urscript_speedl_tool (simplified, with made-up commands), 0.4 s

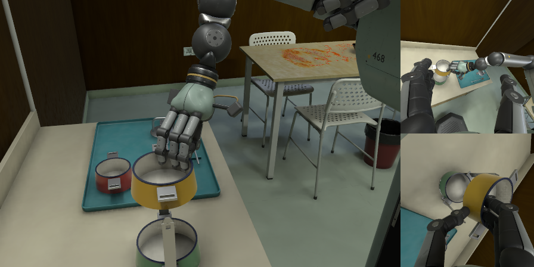R -40 363 555, -26 82 -51, -37 -57 -73, 1, tips 0 -4 141, 23 22 146, 0 15 145, -23 26 146. L 165 34 474, -80 42 42, 26 -37 89, 126, tips 0 76 145, 23 -74 147, 0 -74 147, -23 -74 147. Base. Camera 565, 0 48 88, 100 0 0

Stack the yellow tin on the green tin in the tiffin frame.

right: speedl(in_tool([0.001, -0.034, 0.058, 0.00, 0.02, 0.01]), a=5)
right: rq_move(254)
right: set_thumb([0.000, 0.000, 0.000])
right: set_index([0.000, 0.000, 0.000])
right: set_middle([0.000, 0.000, 0.000])
right: set_ring([0.000, 0.000, 0.000])
left: speedl(in_tool([0.000, 0.000, 0.001, 0.00, 0.00, 0.00]), a=5)
left: rq_move(0)
left: set_thumb([0.000, 0.000, 0.000])
left: set_index([0.000, 0.000, 0.000])
left: set_middle([0.000, 0.000, 0.000])
left: set_ring([0.000, 0.000, 0.000])
set_base([0.000, 0.000, 0.000])
